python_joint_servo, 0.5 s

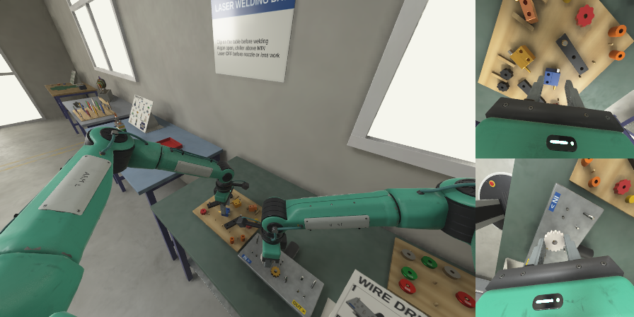R joints 90 16 -109 110 -97 72 -3, 454 7 108, 0 0 -100, 99 14 0, 39. L joints 96 31 -126 84 100 -58 137, 649 221 63, 0 -1 -100, -100 3 0, 44. Torso joints 739. Base. Camera 143 25 689, 81 22 -55, 26 -96 0
right.servo_j([1.579, 0.287, -1.908, 1.926, -1.684, 1.253, -0.053])
right.gripper.move(0.039)
left.servo_j([1.681, 0.550, -2.197, 1.472, 1.744, -1.012, 2.383])
left.gripper.move(0.044)
torso.move(0.739)
base.move(0.000, 0.000, 0.000)

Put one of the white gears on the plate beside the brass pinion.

right.servo_j([1.573, 0.285, -1.911, 1.919, -1.690, 1.250, -0.056])
right.gripper.move(0.029)
